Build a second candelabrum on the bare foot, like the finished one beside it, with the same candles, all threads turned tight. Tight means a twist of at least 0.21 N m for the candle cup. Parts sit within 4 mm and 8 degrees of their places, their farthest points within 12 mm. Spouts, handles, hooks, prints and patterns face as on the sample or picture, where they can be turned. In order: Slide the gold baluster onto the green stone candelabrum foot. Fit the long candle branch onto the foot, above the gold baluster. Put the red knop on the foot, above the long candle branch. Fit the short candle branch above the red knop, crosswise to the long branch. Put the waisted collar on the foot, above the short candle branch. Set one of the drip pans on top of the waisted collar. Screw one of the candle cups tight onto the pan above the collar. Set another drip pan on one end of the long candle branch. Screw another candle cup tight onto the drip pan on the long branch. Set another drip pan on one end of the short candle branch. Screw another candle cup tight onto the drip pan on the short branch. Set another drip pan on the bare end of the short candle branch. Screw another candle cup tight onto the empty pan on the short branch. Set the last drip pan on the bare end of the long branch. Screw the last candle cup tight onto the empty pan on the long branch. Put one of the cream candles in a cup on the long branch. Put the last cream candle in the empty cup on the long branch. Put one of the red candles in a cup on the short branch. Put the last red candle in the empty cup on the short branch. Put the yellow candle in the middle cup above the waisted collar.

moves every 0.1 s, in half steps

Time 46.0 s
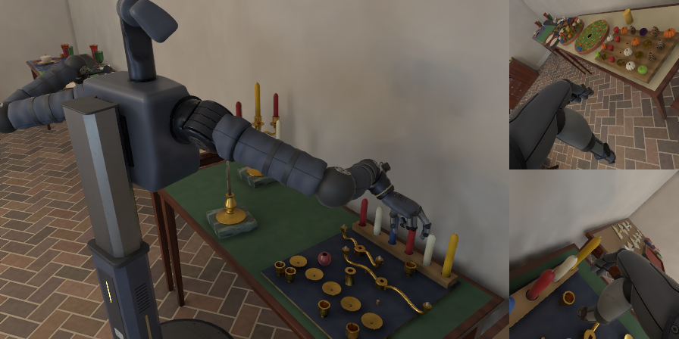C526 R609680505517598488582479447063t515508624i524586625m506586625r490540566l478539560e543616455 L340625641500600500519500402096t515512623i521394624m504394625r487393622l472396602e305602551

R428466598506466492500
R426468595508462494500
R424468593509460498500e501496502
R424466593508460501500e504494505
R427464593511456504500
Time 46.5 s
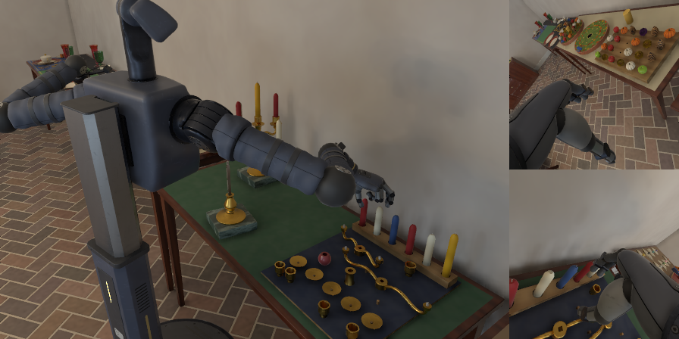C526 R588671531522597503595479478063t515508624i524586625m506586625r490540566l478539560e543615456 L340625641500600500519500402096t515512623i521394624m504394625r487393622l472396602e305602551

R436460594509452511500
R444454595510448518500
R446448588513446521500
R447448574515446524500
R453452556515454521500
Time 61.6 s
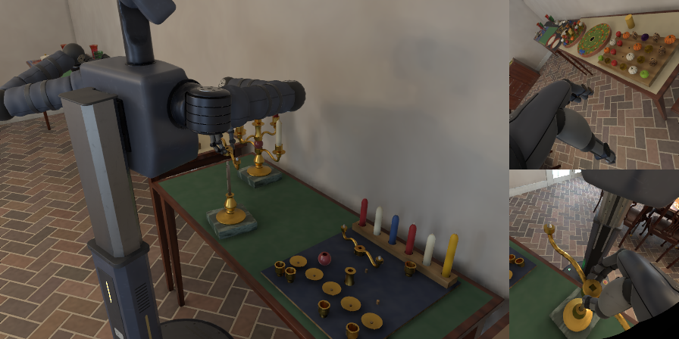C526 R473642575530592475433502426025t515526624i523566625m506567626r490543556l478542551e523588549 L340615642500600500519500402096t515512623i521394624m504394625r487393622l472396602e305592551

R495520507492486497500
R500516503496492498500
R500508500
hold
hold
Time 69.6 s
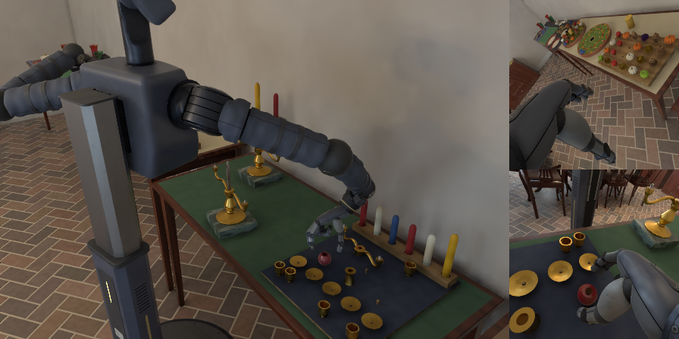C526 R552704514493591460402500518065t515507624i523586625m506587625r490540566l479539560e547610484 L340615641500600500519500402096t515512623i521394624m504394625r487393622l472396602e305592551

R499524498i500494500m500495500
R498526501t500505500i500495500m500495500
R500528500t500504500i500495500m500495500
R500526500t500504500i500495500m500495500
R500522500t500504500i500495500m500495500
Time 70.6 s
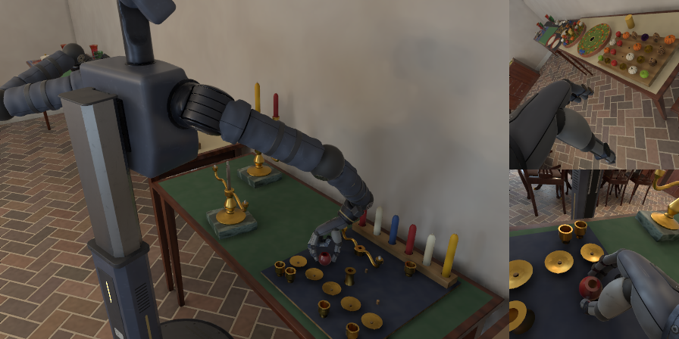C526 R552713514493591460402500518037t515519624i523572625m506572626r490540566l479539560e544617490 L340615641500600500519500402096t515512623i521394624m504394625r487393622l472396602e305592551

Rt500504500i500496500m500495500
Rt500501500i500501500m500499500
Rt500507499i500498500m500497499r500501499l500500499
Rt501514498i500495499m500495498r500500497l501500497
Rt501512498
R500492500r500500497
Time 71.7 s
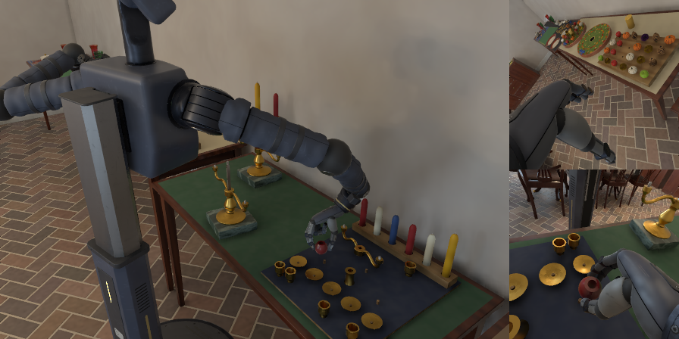C526 R547703519493591460402500518034t515521625i524570626m506569626r491540559l479539554e547611486 L340615641500600500519500402096t515512623i521394624m504394625r487393622l472396602e305592551

R446426557498500501500t501518496m500491497r499501497l500501498
R440422562e515462503
R437422564498500501500l500501499
R437422564497498503500r500501499l500501499
R434424564
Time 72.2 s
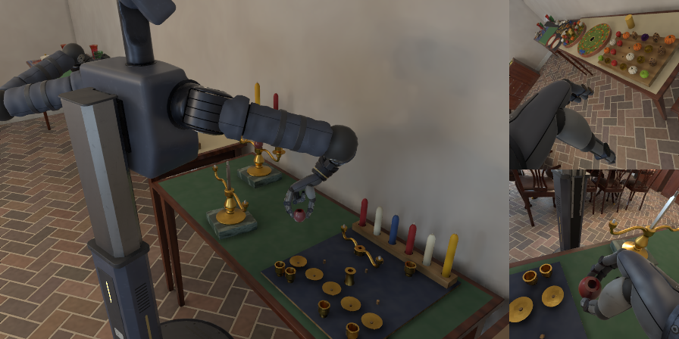C526 R531682535493591458401500517033t515521625i524570625m507569626r490541557l479540552e550602487 L340615641500600500519500402096t515512623i521394624m504394625r487393622l472396602e305592551

R431424564e506476532
R430426562500498500500r500502499l500501499
R428426561
R426428561500498500500
R423428560500496500500e499476554
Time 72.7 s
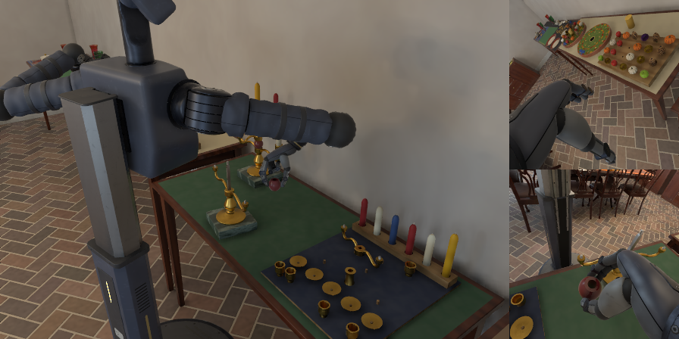C526 R511662552494591458401500515033t515521625i524570625m507569626r490543556l478542551e551597497 L340615641500600500519500402096t515512623i521394624m504394625r487393622l472396602e305592551

R421430559502496499500
R419432556502496499500
R416434556
R415438554e482478571
R415448554501500502500e477478572
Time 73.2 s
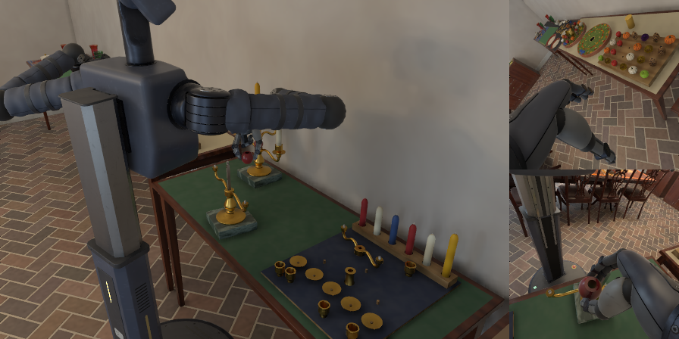C526 R488644567496591459401501512033t515521625i524570625m507569626r490543556l478542551e548591515 L340615641500600500519500402096t515512623i521394624m504394625r487393622l472396602e305592551

R417466550501498502500e470492573
R428492542501498502500e471504559
R446514533e474512546
R469522519501500502500e484514524
R487520506
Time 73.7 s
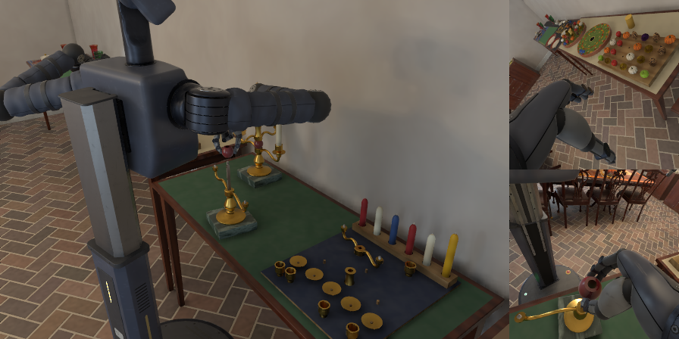C526 R473645576496591459401500511033t515521625i524570625m507569626r490543556l478542551e540591529 L340615642500600500519500402096t515512623i521394624m504394625r487393622l472396602e305592551

R497512500
hold
hold
hold
R500506500503498500500
R500510500504498499500
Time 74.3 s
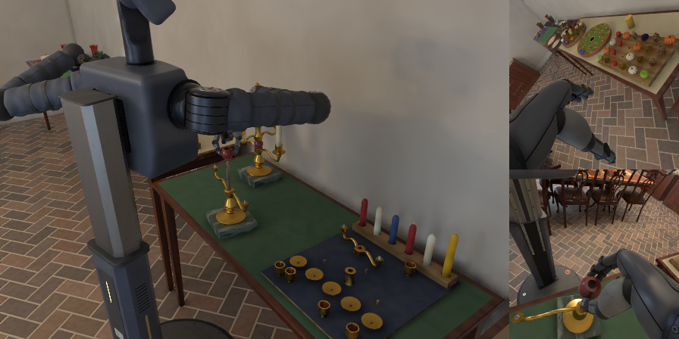C526 R473646576496592460401500510033t515521625i524570625m507569626r490543556l478542551e540592529 L340615641500600500519500402096t515512623i521394624m504394625r487393622l472396602e305592551

R502512499504500499500
R502512499504500499500
R500512500
R500508500
R500508500
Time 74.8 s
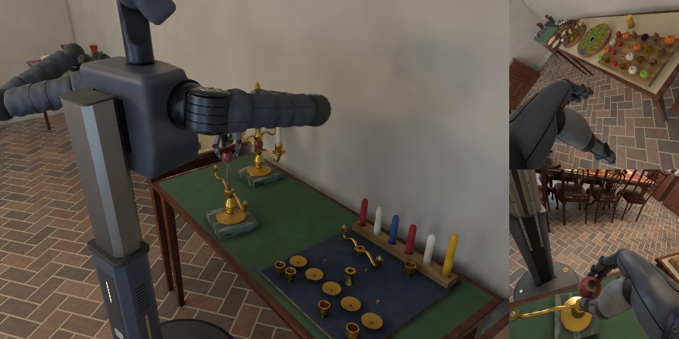C526 R473649576497593463401500510033t515521625i524570625m507569626r490543556l478542551e540594528 L340615641500600500519500402096t515512623i521394624m504394625r487393622l472396602e305592551

R500512500
R500518500
R500524500
R500534500
R500546500e494520500
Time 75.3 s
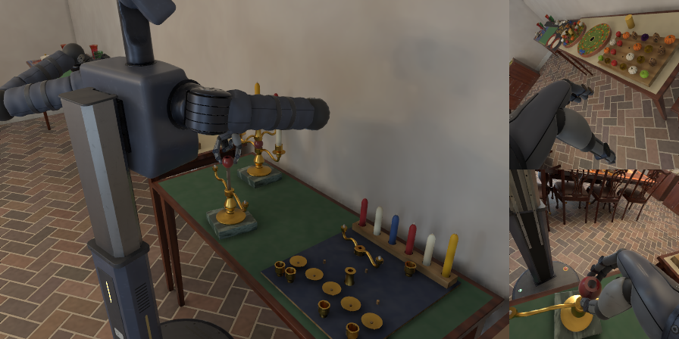C526 R473655576497593463401500510033t515521624i524570625m507569626r490543556l478542551e539597529 L340615641500600500519500402096t515512623i521394624m504394625r487393622l472396602e305592551

R500564500e490526503
R500574497e487534503
R502570499t501515496i499493498m499492497
R503558500t501517496i499492498
R502544499t501518496m500491497
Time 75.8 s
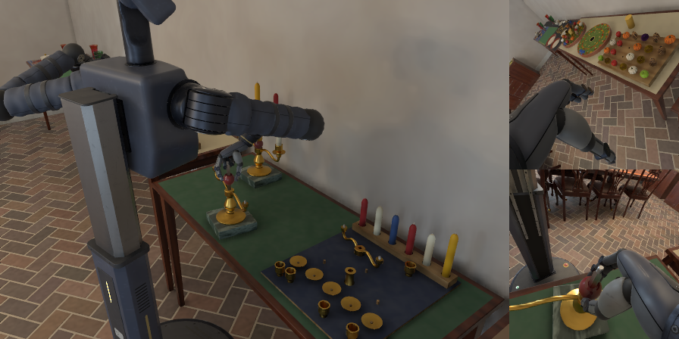C526 R473673576496593462401500510033t515522624i524570625m506569625r490543556l478542551e536606529 L340615641500600500519500402096t515512623i521394624m504394625r487393622l472396602e305592551

R500530500t501516496m500492497
R500518500t501512498i499494499m500493498
R500510500
Rm500494498
R502502499
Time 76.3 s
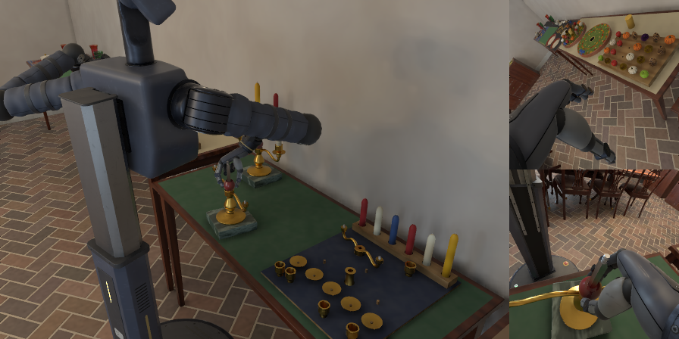C526 R473677576497593462401500510034t516521624i523570625m506569625r490543556l478542551e534609529 L340615641500600500519500402096t515512623i521394624m504394625r487393622l472396602e305592551

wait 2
R500500500t500510498i500495499m500495498
R500498500t500504500i500498500m500498500
Rt500499500i500501500m500501500
Rt500498500i500502500m500502500
Rt500497500i500504500m500503500
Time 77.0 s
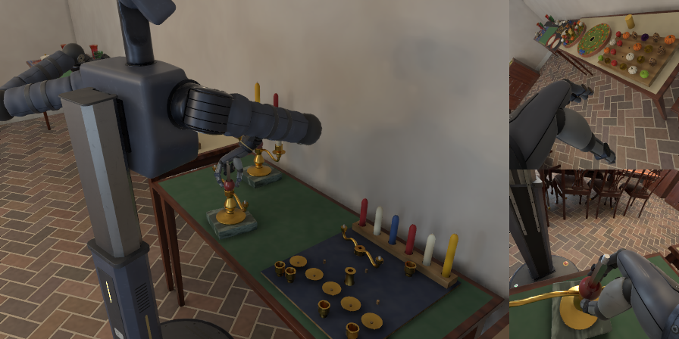C526 R473677576497593463401500510038t515519625i524572626m506572626r490543556l478542551e534609529 L340615641500600500519500402096t515512623i521394624m504394625r487393622l472396602e305592551

Rt500497500m500503500
Rt500498500i500503500m500504500r500500501l500500501
Ri500502500m500504500r500500503l500499503
R500490500t500492500i500510500m500511500r500499503l501497504
R500478500t500491500i500511500m500511500r500498507l501498505
R502456499r500499504l500499503e513472497
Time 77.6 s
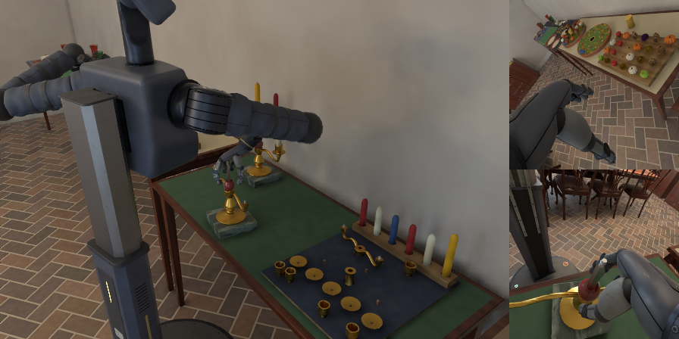C526 R473674576497593463401500510059t515510625i524584626m506584626r490541561l479539555e535608529 L340615641500600500519500402096t515512623i521394624m504394625r487393622l472396602e305592551

R500436497500502500500r499500504l500500502e517464496
R503412497501504502500r500500502l500500502e523454491
R506392498500506503500r500500502e527446485
R515380495502510506500r500500502e530442474
R523380493505516509500r500500502l500500502e535448455
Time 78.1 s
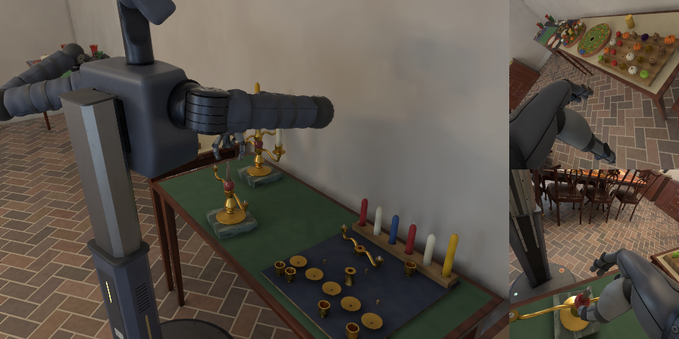C526 R475647575492593465401497517063t515508625i524586626m506586626r490541565l478539558e542594525 L340615642500600500519500402096t515512623i521394624m504394625r487393622l472396602e305592551

R536396487506528510500r500499501e540460429
R548420483509538513500r500499501e540474408
R561454477512544514500e536492388
R570482474513550512500l501500500e529500370
R578504471513554510500
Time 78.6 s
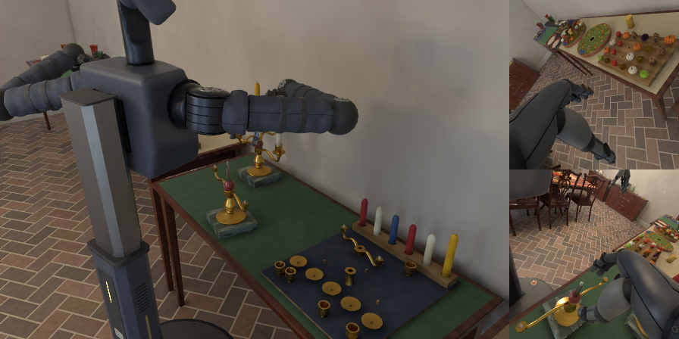C526 R490632571470594483416483552063t515508625i524586626m506586626r490540566l479539559e552588499 L340615641500600500519500402096t515512623i521394624m504394625r487393622l472396602e305592551

R583516468514556504500
R592524466512560498500
R598530464509562492500
R605538463504562486500
R608544463497562484500e476478410
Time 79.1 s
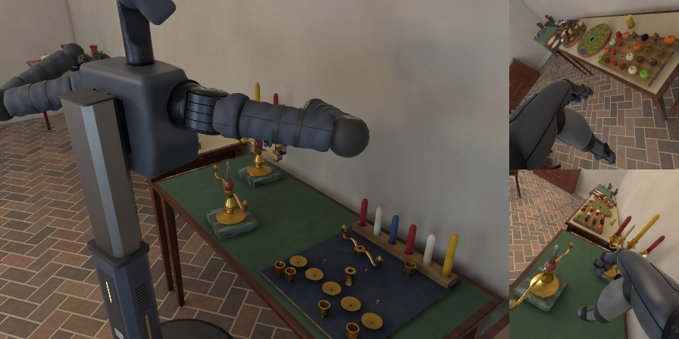C526 R516641563474596507456481588063t515508625i524586626m506586626r490540566l479539559e550588464 L340615641500600500519500402096t515512623i521394624m504394625r487393622l472396602e305592551

R608550466494560484500e478478434
R606554470491558484500
R605562469487556485500
R602566468486556486500
R598572464485556489500
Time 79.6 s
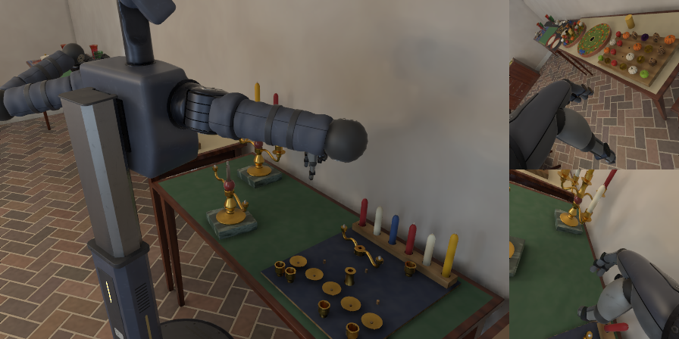C526 R545657554491599507506494600063t515508625i524586626m506586626r490540566l479539559e546585452 L340615641500600500519500402096t515512623i521394624m504394625r487393622l472396602e305592551

R593578458488558492500
R588580452489560493500
R581582447490562495500
R577584442493566495500
R572586439495566497500
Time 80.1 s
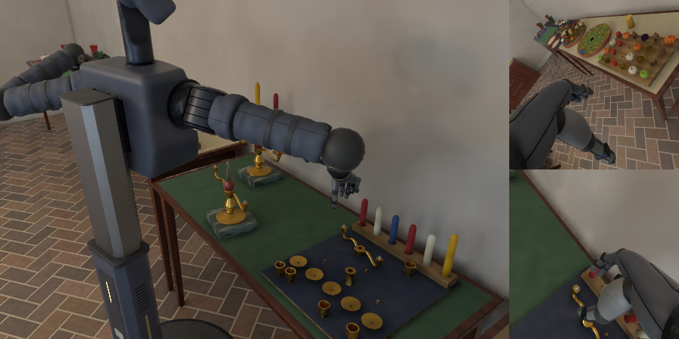C526 R568678540497600502560500580063t515508625i524586626m506586626r490540566l479539559e545590450 L340615641500600500519500402096t515512623i521394624m504394625r487393622l472396602e305592551

R567588437495566497500
R562586440496564495500
R549576450497554497500
R537564460499542498500e503530521
R522546473499526498500
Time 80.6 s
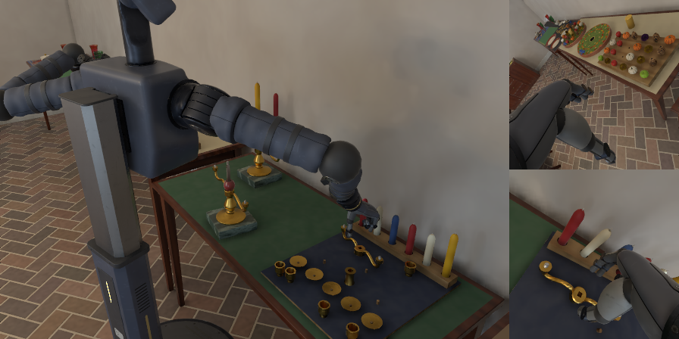C526 R582698526499600501590500543063t515508625i524586626m506586626r490540566l479539559e544599454 L340615641500600500519500402096t515512623i521394624m504394625r487393622l472396602e305592551

R511530485499514498500
R503516495
hold
hold
hold
R500510500t500504500i500496500m500495500
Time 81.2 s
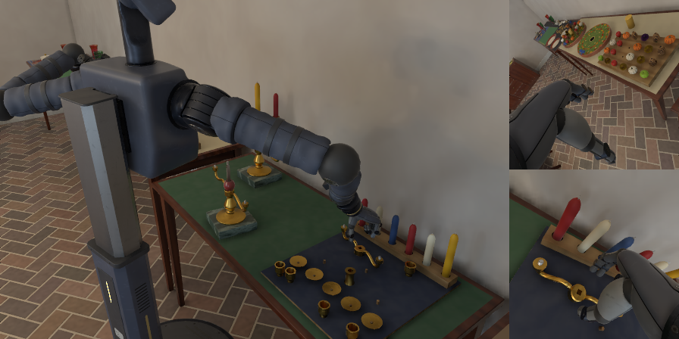C526 R582701525500600500592500540063t515508625i524586626m506586626r490540566l479539559e544601455 L340615641500600500519500402096t515512623i521394624m504394625r487393622l472396602e305592551

R500520500
R500528500t500504500i500496500m500495500
R500532500t500504500i500495500m500494500
R500534500t500504500i500495500m500494500
R500532500i500495500m500494500
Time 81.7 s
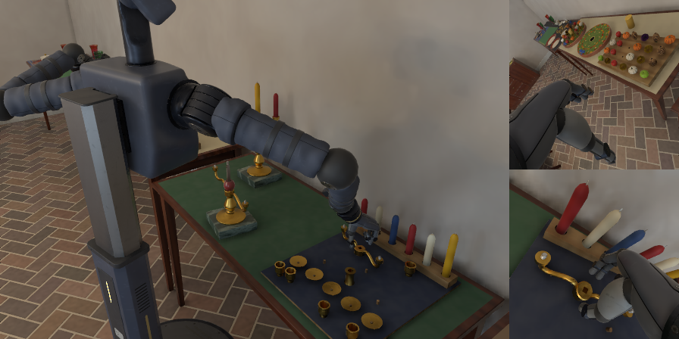C526 R583709525500600500592500540050t515514625i524579626m506578626r490540566l479539559e544605458 L340615641500600500519500402096t515512623i521394624m504394625r487393622l472396602e305592551

R498528501t500504500i500495500m500494500
R500522500t500504500i500494500m500494500
R500516500t500504500i500494500m500494500
R502508499t500505500i500494500m500494500
Rt500505500i500494500m500494500
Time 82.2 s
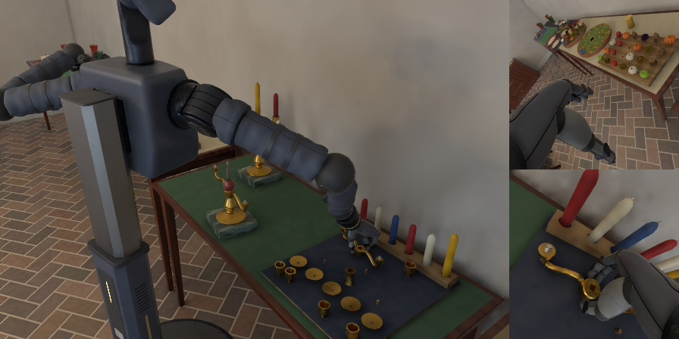C526 R583714525500600500592500540036t515519625i524571626m506569626r490540566l479539559e543609460 L340615641500600500519500402096t515512623i521394624m504394625r487393622l472396602e305592551

Rt500505500i500494500m500494500
Rt500505500i500494500m500499500
Rt500501500i500494500m500500499
Rt500508498i499497499m500495498
Rt501519495i498492497m500489496r500500497l500500498
